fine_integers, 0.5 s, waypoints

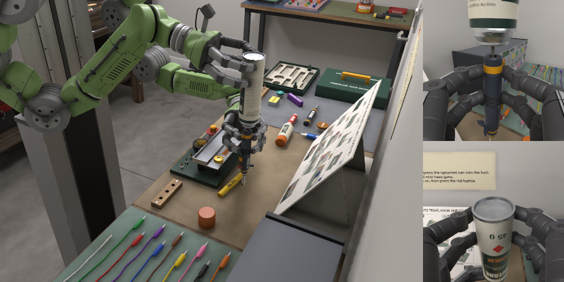R 520 -17 1256, 97 8 -24, 9 -100 0, 36, tips 18 -25 146, 18 27 145, -18 28 145, -18 -26 146. L 518 -18 1075, 50 -86 0, -86 -50 0, 15, tips 18 14 145, 18 -17 145, -18 -16 145, -18 15 145. Base. Camera 791 -670 1551, -41 72 -56, 87 49 1
52015,-1711,125598,-24380,-1081,-18992,3584,1786,-2510,14562,1842,2673,14535,-1842,2758,14548,-1842,-2616,14560,51757,-1766,107517,15891,-9123,15820,1520,1823,1450,14516,1842,-1670,14538,-1842,-1638,14541,-1842,1487,14522,0,0,0

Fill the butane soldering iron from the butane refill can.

51983,-1708,125510,-24402,-1092,-18977,2123,1788,1204,12659,1942,-2513,11138,-1742,-2548,11156,-1742,2476,11362,51906,-1649,109029,15861,-9119,15848,51,1830,-2047,12227,1842,3282,10717,-1842,3309,10719,-1842,-3307,10920,-2,11,0
